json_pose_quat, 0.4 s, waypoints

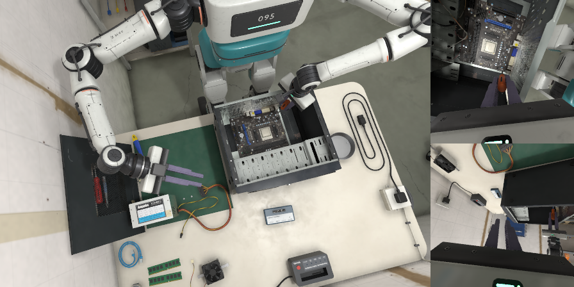R 531 -305 1020, 36 77 -53, -91 42 0, 16. L 308 98 848, -6 1 -100, -91 -41 5, 20. Base. Camera 609 -260 1802, -22 5 -97, 25 97 -1
{"right": {"position": [0.531, -0.305, 1.020], "rotation": [0.410, -0.470, 0.737, 0.261], "gripper": 0.016}, "left": {"position": [0.308, 0.098, 0.848], "rotation": [0.012, 0.838, -0.545, -0.026], "gripper": 0.020}, "base": [0.000, 0.000, 0.000]}

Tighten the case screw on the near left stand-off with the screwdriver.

{"left": {"position": [0.308, 0.099, 0.848], "rotation": [0.019, 0.796, -0.605, -0.026], "gripper": 0.000}}
